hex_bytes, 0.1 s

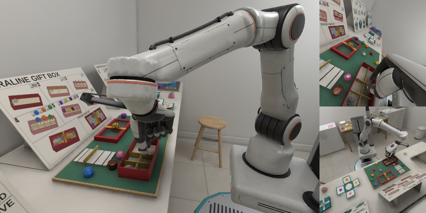R -33 292 438, 0 99 11, 24 -11 97, 1, tips 22 50 176, 23 83 178, 9 62 105, -14 57 94, -30 56 85. Base. Camera 358, 1 33 94, 100 -3 0

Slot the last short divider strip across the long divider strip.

8567FE7CF81F804734FFF8007A781A7F486A82780080E8297F380181C8107FF820800800800
